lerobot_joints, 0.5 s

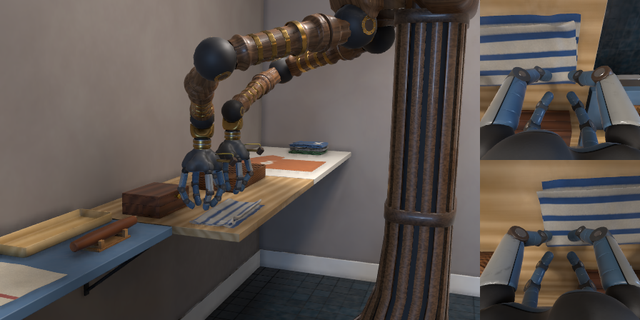R joints 26 76 -114 105 69 -71 42, 553 -8 64, 0 0 -100, 71 70 0, 50, tips 0 -35 179, 35 0 179, 0 35 179, -34 0 179. L joints 54 80 -120 113 67 -67 21, 555 248 63, 0 0 -100, -70 72 0, 50, tips 0 35 179, 35 0 179, 0 -35 179, -34 0 179. Torso joints 463. Base. Camera -209 1913 494, 35 -92 -16, -93 -36 1
{"right_j1.pos": 25.7, "right_j2.pos": 75.9, "right_j3.pos": -114.3, "right_j4.pos": 105.3, "right_j5.pos": 68.9, "right_j6.pos": -71.0, "right_j7.pos": 41.7, "right_grip.pos": 26, "right_thumb_x.pos": 0.0, "right_thumb_y.pos": -34.8, "right_thumb_z.pos": 178.9, "right_index_x.pos": 34.8, "right_index_y.pos": -0.1, "right_index_z.pos": 178.8, "right_middle_x.pos": 0.5, "right_middle_y.pos": 35.3, "right_middle_z.pos": 179.3, "right_ring_x.pos": -34.4, "right_ring_y.pos": 0.0, "right_ring_z.pos": 179.1, "left_j1.pos": 54.1, "left_j2.pos": 79.8, "left_j3.pos": -120.1, "left_j4.pos": 113.0, "left_j5.pos": 67.2, "left_j6.pos": -67.5, "left_j7.pos": 20.6, "left_grip.pos": 26, "left_thumb_x.pos": 0.0, "left_thumb_y.pos": 35.3, "left_thumb_z.pos": 179.0, "left_index_x.pos": 35.1, "left_index_y.pos": -0.3, "left_index_z.pos": 179.2, "left_middle_x.pos": -0.3, "left_middle_y.pos": -34.7, "left_middle_z.pos": 178.7, "left_ring_x.pos": -34.5, "left_ring_y.pos": 0.2, "left_ring_z.pos": 178.9, "t1.pos": 463.5, "forward.pos": 0.0, "left.pos": 0.0, "turn_left.pos": 0.0}

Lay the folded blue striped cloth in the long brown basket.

{"right_j1.pos": 24.7, "right_j2.pos": 74.0, "right_j3.pos": -115.2, "right_j4.pos": 101.3, "right_j5.pos": 67.9, "right_j6.pos": -69.8, "right_j7.pos": 38.8, "right_grip.pos": 26, "right_thumb_x.pos": 0.0, "right_thumb_y.pos": -35.2, "right_thumb_z.pos": 179.3, "right_index_x.pos": 34.4, "right_index_y.pos": 0.1, "right_index_z.pos": 178.6, "right_middle_x.pos": 0.6, "right_middle_y.pos": 35.5, "right_middle_z.pos": 178.8, "right_ring_x.pos": -34.3, "right_ring_y.pos": 0.0, "right_ring_z.pos": 179.1, "left_j1.pos": 53.4, "left_j2.pos": 77.3, "left_j3.pos": -121.0, "left_j4.pos": 109.9, "left_j5.pos": 65.7, "left_j6.pos": -66.7, "left_j7.pos": 21.2, "left_grip.pos": 26, "left_thumb_x.pos": 0.0, "left_thumb_y.pos": 35.2, "left_thumb_z.pos": 178.9, "left_index_x.pos": 35.0, "left_index_y.pos": -0.3, "left_index_z.pos": 179.3, "left_middle_x.pos": -0.3, "left_middle_y.pos": -34.4, "left_middle_z.pos": 179.4, "left_ring_x.pos": -35.2, "left_ring_y.pos": 0.3, "left_ring_z.pos": 178.3, "t1.pos": 463.5, "forward.pos": 0.0, "left.pos": -0.1, "turn_left.pos": 0.0}
